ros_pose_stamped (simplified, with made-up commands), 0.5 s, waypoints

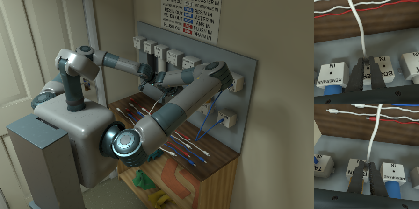R 679 -122 255, 60 -21 -77, 32 95 -1, 15. L 776 77 220, 61 -19 -77, 28 96 -1, 15. Base. Camera -459 -746 1042, 69 50 -52, 58 -81 -2
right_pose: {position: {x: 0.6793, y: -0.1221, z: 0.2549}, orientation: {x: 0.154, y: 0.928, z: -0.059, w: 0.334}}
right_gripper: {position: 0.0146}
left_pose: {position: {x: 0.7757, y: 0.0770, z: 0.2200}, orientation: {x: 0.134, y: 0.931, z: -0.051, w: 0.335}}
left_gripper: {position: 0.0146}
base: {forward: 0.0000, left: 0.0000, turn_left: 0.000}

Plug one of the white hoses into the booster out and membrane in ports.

right_pose: {position: {x: 0.6793, y: -0.1218, z: 0.2548}, orientation: {x: 0.154, y: 0.928, z: -0.059, w: 0.334}}
right_gripper: {position: 0.0000}
left_pose: {position: {x: 0.7939, y: 0.0716, z: 0.2194}, orientation: {x: 0.136, y: 0.930, z: -0.047, w: 0.338}}
left_gripper: {position: 0.0000}
